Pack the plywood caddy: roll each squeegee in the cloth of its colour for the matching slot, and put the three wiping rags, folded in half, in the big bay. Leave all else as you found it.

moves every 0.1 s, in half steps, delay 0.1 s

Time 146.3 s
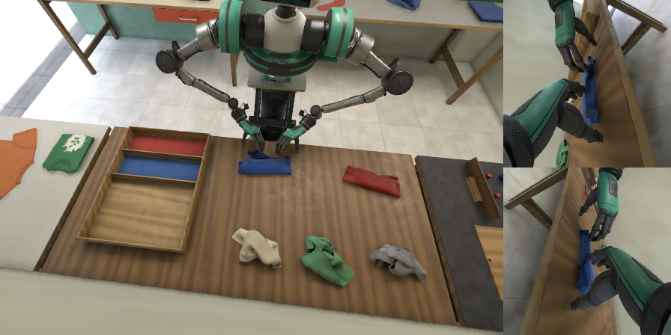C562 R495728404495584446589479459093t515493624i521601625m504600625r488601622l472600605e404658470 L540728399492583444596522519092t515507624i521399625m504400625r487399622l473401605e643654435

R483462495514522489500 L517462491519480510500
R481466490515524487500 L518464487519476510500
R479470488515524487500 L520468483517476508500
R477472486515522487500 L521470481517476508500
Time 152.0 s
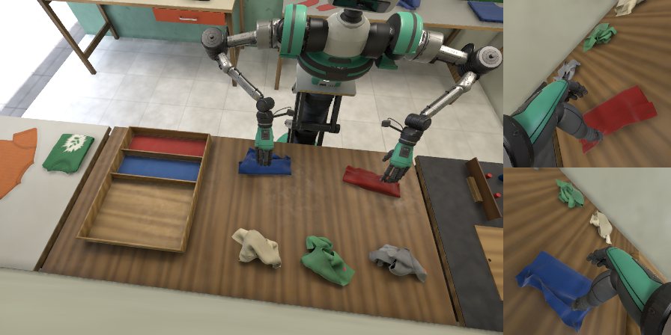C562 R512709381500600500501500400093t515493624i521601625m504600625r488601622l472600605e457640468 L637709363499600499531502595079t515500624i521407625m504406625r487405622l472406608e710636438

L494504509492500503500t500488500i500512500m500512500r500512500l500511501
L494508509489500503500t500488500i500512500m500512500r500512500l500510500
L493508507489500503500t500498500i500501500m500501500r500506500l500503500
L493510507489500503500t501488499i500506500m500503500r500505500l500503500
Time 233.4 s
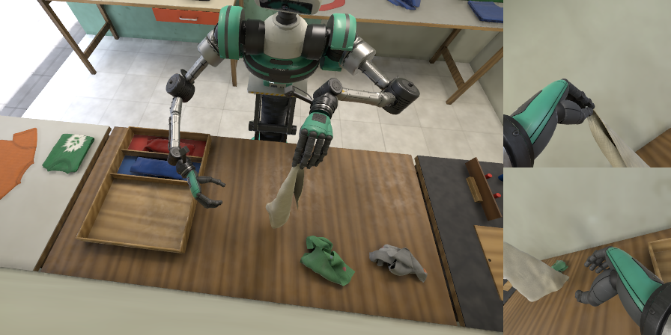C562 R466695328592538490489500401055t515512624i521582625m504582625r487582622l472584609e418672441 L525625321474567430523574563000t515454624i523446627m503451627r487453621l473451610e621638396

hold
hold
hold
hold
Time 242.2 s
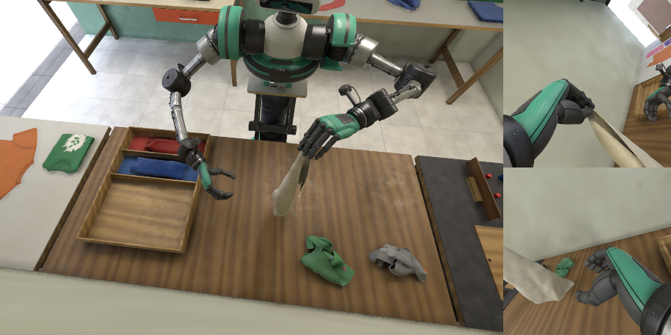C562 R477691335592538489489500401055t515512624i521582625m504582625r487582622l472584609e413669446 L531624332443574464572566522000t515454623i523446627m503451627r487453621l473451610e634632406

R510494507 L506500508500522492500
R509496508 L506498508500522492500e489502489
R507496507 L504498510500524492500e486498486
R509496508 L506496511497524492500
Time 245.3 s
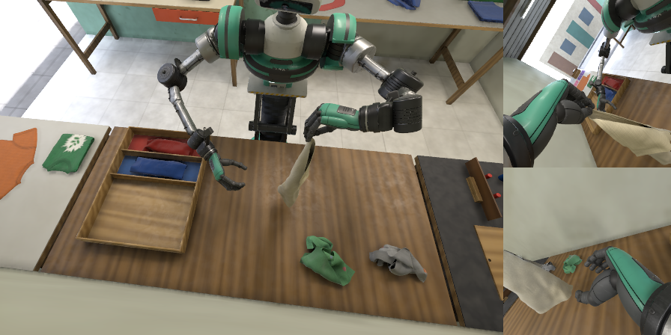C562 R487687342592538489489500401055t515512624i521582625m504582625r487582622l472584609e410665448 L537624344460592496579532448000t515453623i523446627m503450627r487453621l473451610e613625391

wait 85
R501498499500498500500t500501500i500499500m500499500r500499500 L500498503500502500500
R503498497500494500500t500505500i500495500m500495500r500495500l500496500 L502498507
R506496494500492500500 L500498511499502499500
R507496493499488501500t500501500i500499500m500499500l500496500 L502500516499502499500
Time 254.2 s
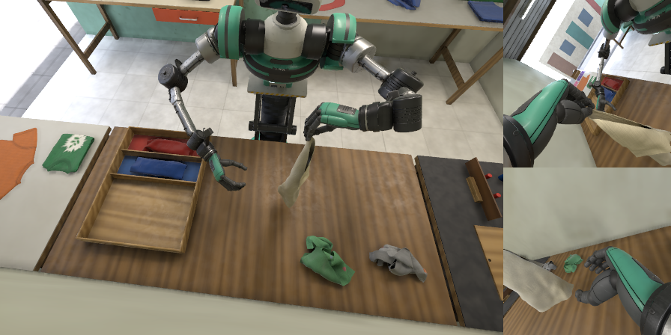C562 R487687342592538493492500400048t515516624i521578625m504578625r487578622l472581609e411666447 L537624345460592497578532447000t515453623i523446627m503450627r487453621l473451610e614625391

R510494490500486503500t500507500i500497500m500499500 L502500518500504500500
R514492489500482503500t500501500i500498500m500499500 L505500521501506499500
R517490488500482503500t500505500i500497500m500498500 L505498521
R515492490499482501500t500498500i500499500 L502498521499504499500
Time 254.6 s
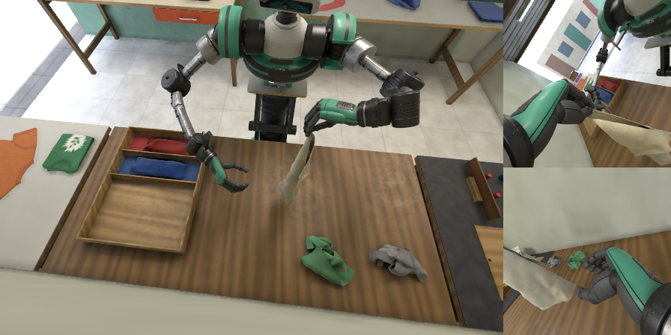C562 R490686340592539503504500400043t515519624i521576625m504577625r487577622l472579609e415669442 L537624349461592498577531444000t515453623i523446627m503450627r487453621l473451610e616625392

R515492490500482500500 L502500521499504499500
R517492491501480501500i500501500 L502500521501506499500
R518492493500480503500 L503500520501506499500
R518492493500482503500 L502500518
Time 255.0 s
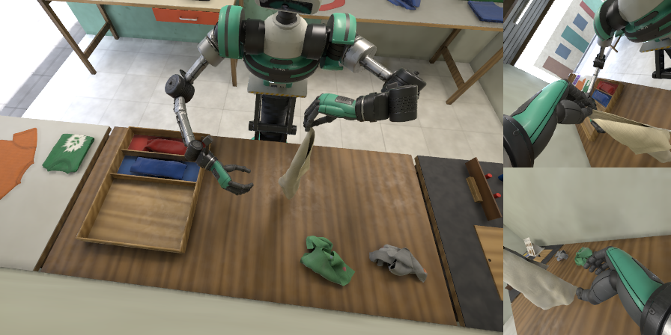C562 R493684338590540516517500402044t515517624i521576625m504576625r487577622l472579609e419670435 L538624353462592499575531442000t515453623i523446627m503450627r487453621l473451610e617626393

R520492494499482501500 L502500518500504500500
R521490495499482501500 L502498518500504500500
R521490495499482501500 L502498518499504499500e509496506
R521490495499480501500 L502498518500504497500e510492507
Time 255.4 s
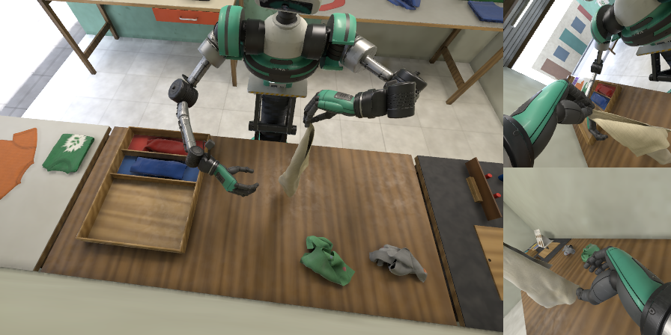C562 R497683338587541527530500405044t515517624i521576625m504576625r487577622l472579609e424669428 L538624357462593500574530440000t515453623i523446627m503450627r487453621l473451610e619626394

R523492494499480501500 L502498516
R524492495500482503500 L502500516500502500500
R524488495500482503500 L502498516500504500500
R524490495499482501500 L502500516
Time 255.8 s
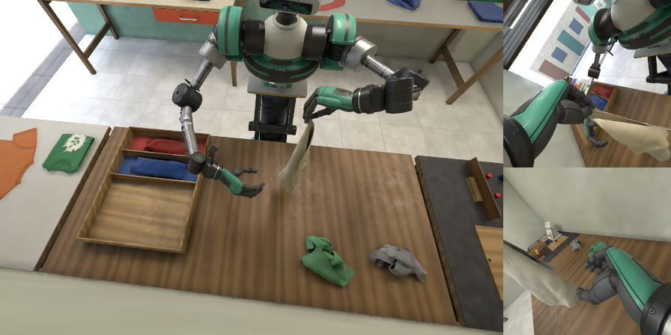C562 R502681337582543539543500410044t515517624i521576625m504576625r487577622l472579609e430668421 L538624360463593500573529438000t515453623i523446627m503450627r487453621l473451610e621626395

R527490495499482501500 L502500516
R527490495499480501500 L503500514500502500500
R528490494499480501500e536476463 L502498513500504500500
R531492494500482500500 L502500513
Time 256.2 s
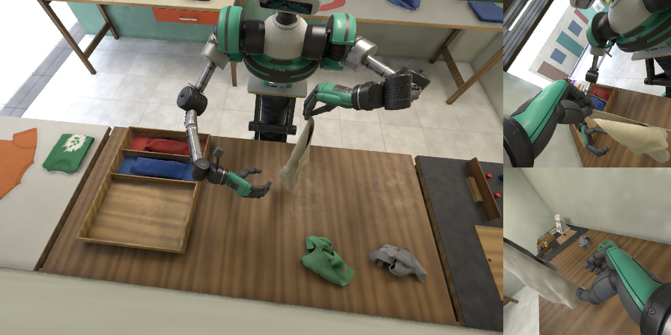C562 R507679336575543550555500417044t515517624i521576625m504576625r487577622l472579609e437665414 L539624363463593501572529437000t515453623i523446627m503450627r487453621l473451610e622626396

R532492495499482501500 L500500514500504497500
R534492497499482501500 L500500514
R537490500499482501500 L500498514
R540490502499482501500 L502498513500502500500
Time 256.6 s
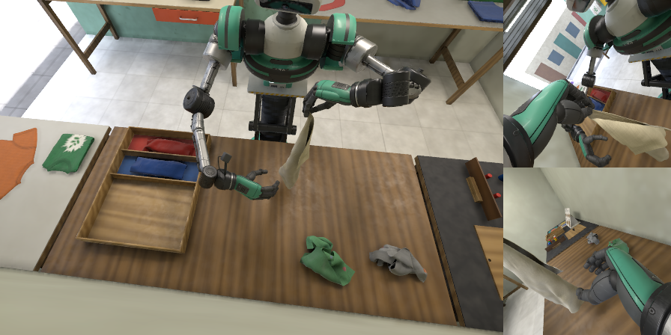C562 R514678336568544559565500424044t515517624i521576625m504576625r487577622l472579609e446661407 L539624366464593502571528435000t515453623i523446627m503450627r487453621l473451610e623626396

R544490507497480503500 L503500511
R547492509497480503500 L503500511500504500500
R548492511499482501500 L500500511
R550492512499482501500 L500498511
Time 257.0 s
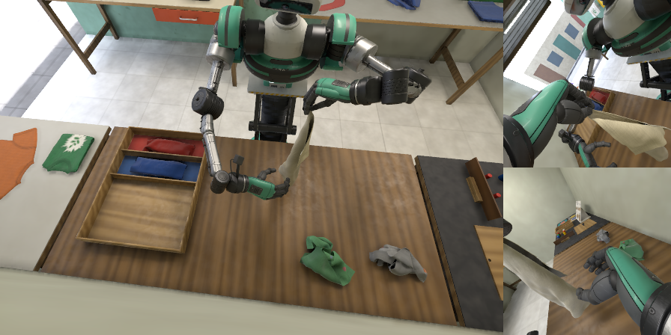C562 R523676338559546567575500434044t515517624i521576625m504576625r487577622l472579609e456656402 L539625368464593502570528434000t515453623i523446627m503450627r487453621l473451610e623627397

R545494514499484501500 L502498510500502500500
R540494511499486501500 L500498508
R528496508499490501500 L500500506
R521494507499494501500 L499500504
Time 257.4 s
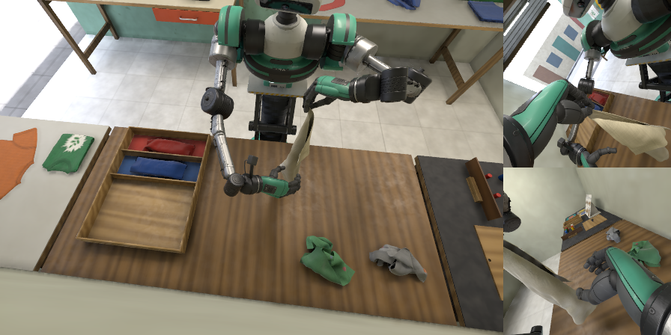C562 R531675340551547572581500442044t515517624i521576625m504576625r487577622l472579609e465652399 L539624369464593503569528433000t515453623i523446627m503450627r487453621l473451610e624627397

R510498504500496500500
R504498501500498500500 L499498501
hold
hold
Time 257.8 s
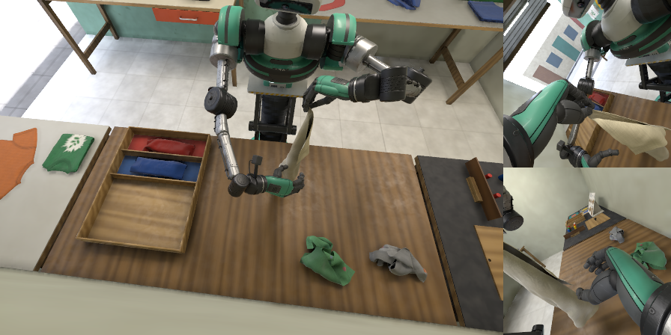C562 R532675341550547573583500443044t515517624i521576625m504576625r487577622l472579609e467651399 L539624370464593503569528433000t515453623i523446627m503450627r487453621l473451610e624627397

hold
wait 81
R503500503
R506500506
R509502508
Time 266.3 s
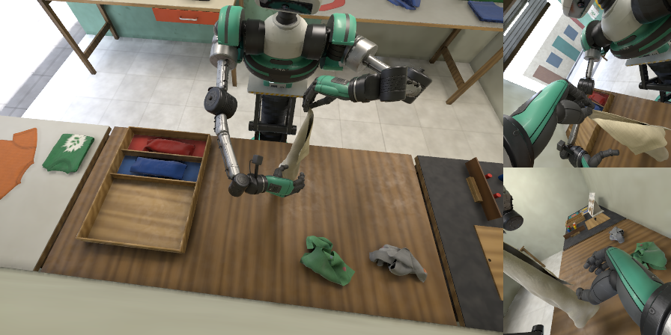C562 R533675341550547573582500443044t515517624i521576625m504576625r487577622l472579609e466652399 L539624370464593503569528433000t515453623i523446627m503450627r487453621l473451610e624627397

R511502511
R514504514
R516506515
R516506518
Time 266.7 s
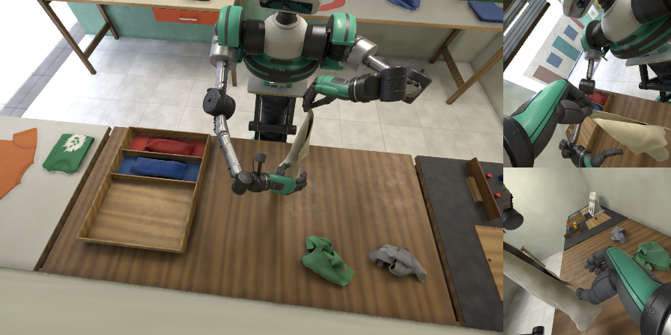C562 R535676343550547573582500443044t515517624i521576625m504576625r487577622l472579609e464655400 L539624370464593503569528433000t515453623i523446627m503450627r487453621l473451610e624627397

R517506520
R516506518e483514509
R514508520
R514508520
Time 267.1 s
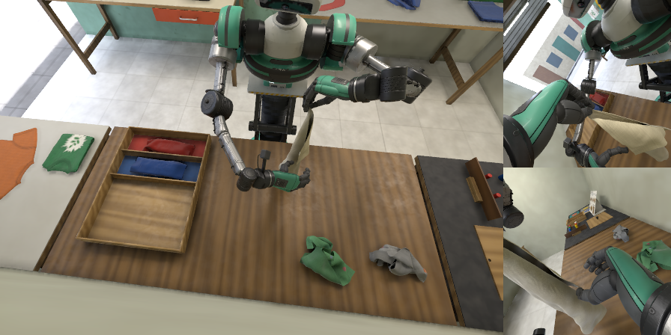C562 R539677347550547573582500443044t515517624i521576625m504576625r487577622l472579609e461659402 L539624370464593503569529433000t515453623i523446627m503450627r487453621l473451610e624627397

R514508520
R512508517
R509508514
R506506511
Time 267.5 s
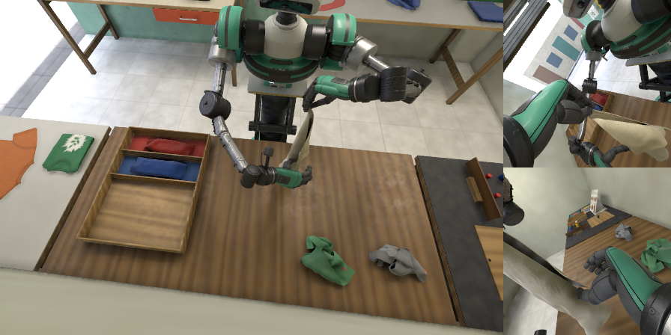C562 R541679351550547573582500443044t515517624i521576625m504576625r487577622l472579609e460662403 L539624370464593503569528433000t515453623i523446627m503450627r487453621l473451610e624627397

R503506508
R501502504
hold
hold
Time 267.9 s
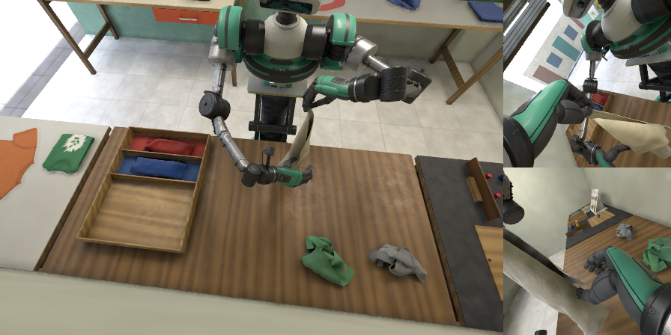C562 R542680352550547573582500443044t515517624i521576625m504576625r487577622l472579609e459663404 L539624370464593503569528433000t515453623i523446627m503450627r487453621l473451610e624627397

hold
hold
hold
hold
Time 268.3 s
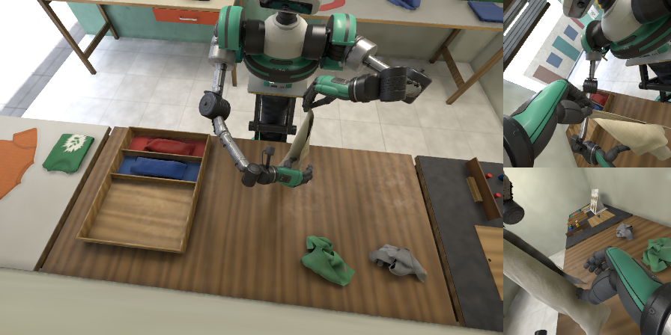C562 R542680352550547573582500443044t515517624i521576625m504576625r487577622l472579609e459663404 L539624370464593503569528433000t515453623i523446627m503450627r487453621l473451610e624627397

hold
hold
hold
hold
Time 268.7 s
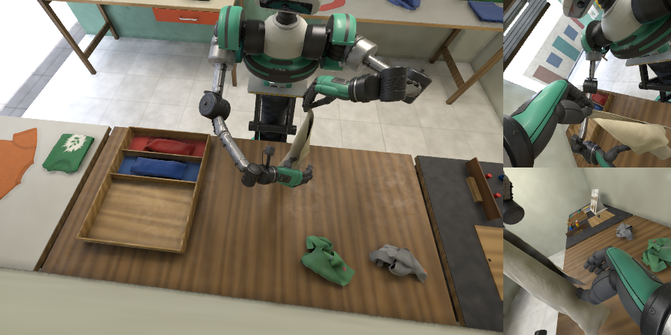C562 R542680352550547573582500443044t515517624i521576625m504576625r487577622l472579609e459663404 L539624370464593503569528433000t515453623i523446627m503450627r487453621l473451610e624627397

hold
hold
hold
hold
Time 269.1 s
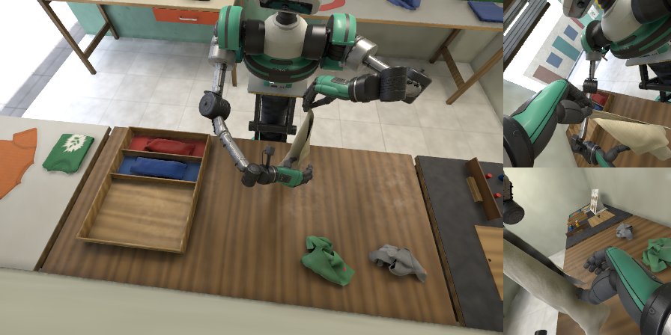C562 R542680352550547573582500443044t515517624i521576625m504576625r487577622l472579609e459663404 L539624370464593503569528433000t515453623i523446627m503450627r487453621l473451610e624627397

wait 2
R500500503t500505500i500495500m500495500r500495500l500496500
R499500504
Rt500505500i500495500m500495500r500495500l500496500
R499500504t500504500i500495500m500495500r500494500l500496500
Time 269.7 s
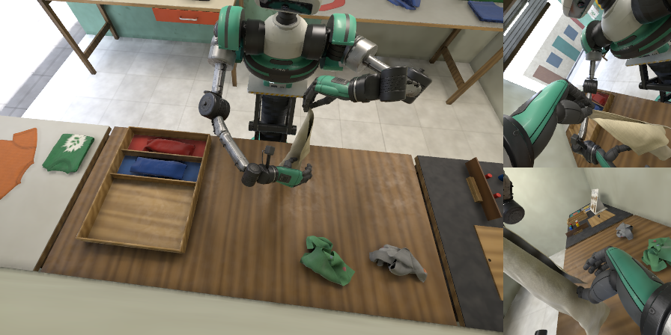C562 R542680352550547573582500443035t515521624i521572625m504571625r487572622l472575609e459663404 L539624370464593503569528433000t515453623i523446627m503450627r487453621l473451610e624627397

R499500504t500504500i500495500m500495500r500494500l500495500
R497500506t500504500i500495500m500495500r500494500l500495500
Rt500504500i500495500m500495500r500494500l501495500
R499500504t500504500i500495500m500495500r500494500l501494500
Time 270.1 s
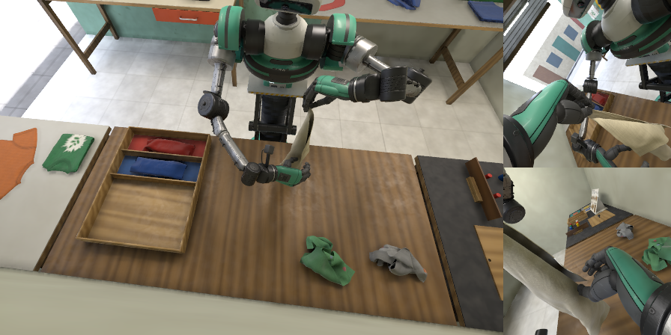C562 R541680353550547573582500443025t515526624i521566625m504565625r487565622l472570609e458664405 L539624370464593503569528433000t515453623i523446627m503450627r487453621l473451610e624627397

R499500504t500505500i500495500m500495500r500494500l500495500
R497500503t500505500i500495500m500495500r500494500l500495500
R497500503t500505500i500495500m500495500r500494500l500494500
R496500504t500505500i500495500m500495500r500494500l500494500
